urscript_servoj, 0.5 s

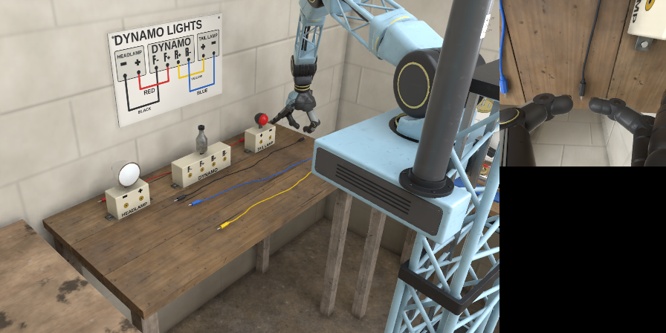R joints 18 71 -15 73 17 34 -45, 780 -389 908, 3 -11 -99, 99 16 1, 20, tips 0 -25 157, 30 121 160, 0 18 159, -30 121 160. Torso joints 754. Base. Camera -367 866 1692, 66 -57 -50, -64 -77 3
servoj([0.3071, 1.2406, -0.2698, 1.2735, 0.2946, 0.5880, -0.7881])
rq_move(221)
set_thumb([0.000, -0.025, 0.157])
set_index([0.030, 0.121, 0.160])
set_middle([0.000, 0.018, 0.159])
set_ring([-0.030, 0.121, 0.160])
set_torso([0.754])
set_base([0.000, 0.000, 0.0000])

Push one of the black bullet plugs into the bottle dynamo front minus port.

servoj([0.3075, 1.2784, -0.2767, 1.2453, 0.3082, 0.5849, -0.7463])
rq_move(219)
set_thumb([0.000, -0.024, 0.157])
set_index([0.030, 0.124, 0.157])
set_middle([0.000, 0.021, 0.160])
set_ring([-0.030, 0.125, 0.156])
